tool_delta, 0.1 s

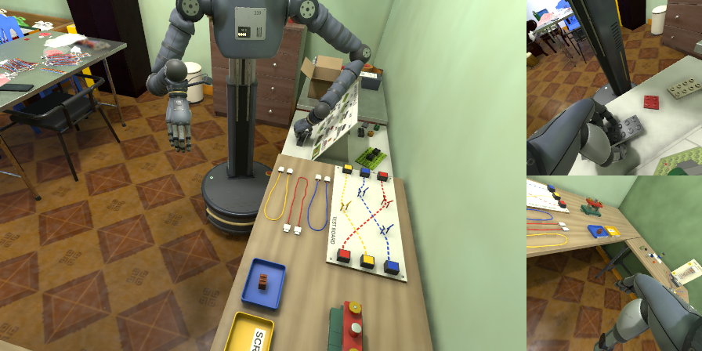R -225 584 822, 0 100 0, 18 0 -98, 96, tips 15 -12 123, 21 106 124, 4 106 125, -13 107 122, -28 104 102. L 263 826 1244, 25 95 20, 93 -17 -34, 25, tips 15 -19 124, 15 -74 125, 6 -44 74, -10 -41 66, -22 -39 60. Base. Camera 845, 4 67 74, 100 -7 0

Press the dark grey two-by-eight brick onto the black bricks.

R500500500 L499501501499500500490t500495499i500505499m500500500r500500499l501500499 B500500500
